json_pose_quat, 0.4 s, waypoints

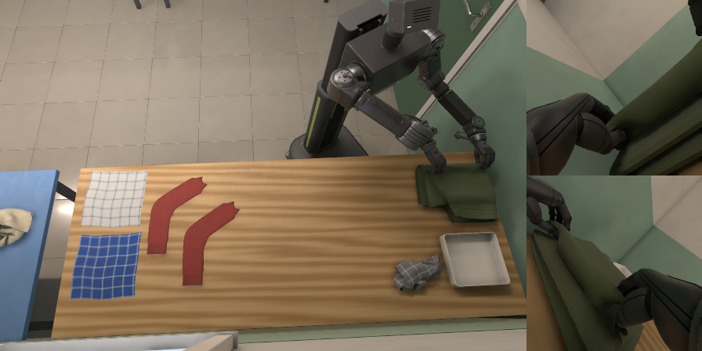R 480 109 839, 41 0 -91, 91 2 41, 0, tips 19 40 101, 17 55 106, 3 50 104, -10 45 101, -23 48 92. L 575 285 836, 69 -38 -62, -56 25 -79, 2, tips 16 -35 103, 18 -51 106, 8 -48 106, -10 -43 102, -24 -44 92. Base. Camera 589 -863 2217, -33 20 -92, 52 85 0
{"right": {"position": [0.480, 0.109, 0.839], "rotation": [0.147, 0.685, 0.699, 0.147], "gripper": 0.000, "thumb": [0.019, 0.040, 0.101], "index": [0.017, 0.055, 0.106], "middle": [0.003, 0.050, 0.104], "ring": [-0.010, 0.045, 0.101], "little": [-0.023, 0.048, 0.092]}, "left": {"position": [0.575, 0.285, 0.836], "rotation": [0.212, -0.477, 0.762, -0.384], "gripper": 0.002, "thumb": [0.016, -0.035, 0.103], "index": [0.018, -0.051, 0.106], "middle": [0.008, -0.048, 0.106], "ring": [-0.010, -0.043, 0.102], "little": [-0.024, -0.044, 0.092]}, "base": [0.000, 0.000, 0.000]}

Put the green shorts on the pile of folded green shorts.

{"right": {"position": [0.479, 0.109, 0.836], "rotation": [0.143, 0.685, 0.699, 0.145], "thumb": [0.015, 0.048, 0.097], "index": [0.017, 0.041, 0.102], "middle": [0.004, 0.046, 0.103], "ring": [-0.010, 0.048, 0.101], "little": [-0.023, 0.051, 0.092]}, "left": {"position": [0.574, 0.285, 0.834], "rotation": [0.208, -0.479, 0.764, -0.380], "gripper": 0.000, "thumb": [0.013, -0.032, 0.103], "index": [0.017, -0.048, 0.104], "middle": [0.004, -0.048, 0.104], "ring": [-0.011, -0.050, 0.102], "little": [-0.024, -0.050, 0.092]}}
